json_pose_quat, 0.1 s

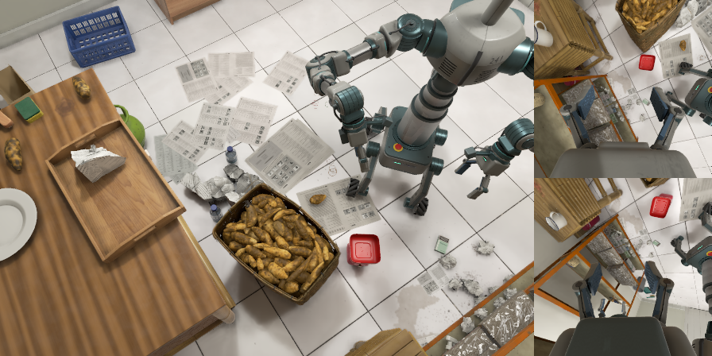R 588 -281 1028, 30 42 -85, -86 -27 -44, 70. L 564 38 1004, 37 -26 -89, -90 -33 -28, 88. Base. Camera 1186 -395 2075, -39 -13 -91, -30 96 -1
{"right": {"position": [0.588, -0.281, 1.028], "rotation": [0.271, -0.798, 0.539, -0.008], "gripper": 0.070}, "left": {"position": [0.564, 0.038, 1.004], "rotation": [0.007, -0.783, 0.577, -0.234], "gripper": 0.088}, "base": [0.000, 0.000, 0.000]}

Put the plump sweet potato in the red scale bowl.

{"right": {"position": [0.586, -0.281, 1.023], "rotation": [0.271, -0.798, 0.539, -0.009]}, "left": {"position": [0.563, 0.040, 1.002]}}
